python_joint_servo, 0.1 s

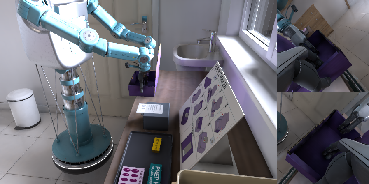R joints 61 -4 -58 28 66 -68 -76, 525 -40 30, 5 -28 -96, -15 95 -28, 87, tips 15 -4 124, 20 99 124, 4 96 125. L joints 38 25 -39 68 77 -66 -70, 487 147 35, 2 -7 -100, -15 99 -7, 19, tips 16 -35 123, 21 -67 125, 4 -70 124. Torso joints 355. Base. Camera 870 -1091 586, -30 84 -46, 95 32 -4
right.servo_j([1.066, -0.076, -1.015, 0.496, 1.149, -1.191, -1.334])
right.gripper.move(0.087)
right.move_thumb(0.015, -0.004, 0.124)
right.move_index(0.020, 0.099, 0.124)
right.move_middle(0.004, 0.096, 0.125)
left.servo_j([0.666, 0.440, -0.685, 1.193, 1.338, -1.149, -1.216])
left.gripper.move(0.019)
left.move_thumb(0.016, -0.035, 0.123)
left.move_index(0.021, -0.067, 0.125)
left.move_middle(0.004, -0.070, 0.124)
torso.move(0.355)
base.move(0.000, 0.000, 0.000)

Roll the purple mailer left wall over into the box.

right.servo_j([1.061, -0.068, -1.012, 0.518, 1.140, -1.196, -1.322])
right.gripper.move(0.085)
right.move_thumb(0.015, -0.003, 0.124)
right.move_index(0.021, 0.097, 0.125)
right.move_middle(0.004, 0.097, 0.125)
left.servo_j([0.665, 0.443, -0.684, 1.202, 1.334, -1.149, -1.209])
left.gripper.move(0.002)
left.move_thumb(0.017, -0.041, 0.121)
left.move_index(0.020, -0.056, 0.123)
left.move_middle(0.004, -0.068, 0.124)
